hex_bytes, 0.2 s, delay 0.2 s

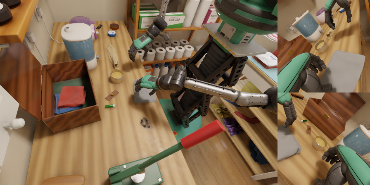R 50 520 679, -6 100 -4, -88 -7 -47, 55, tips 15 12 124, 21 82 125, 4 82 125, -13 82 122, -28 85 109. L 91 548 460, -9 99 11, 81 14 -57, 43, tips 15 -18 125, 21 -76 126, 4 -76 126, -12 -77 122, -28 -79 109. Base. Camera 614, 7 78 63, 100 -10 0

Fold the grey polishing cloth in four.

7D37E98047EB7EB8236AE8008008008008008008008008008008008008008008008207C08237BA80297A8C2800800800800800800800800800800800800800800800800800800
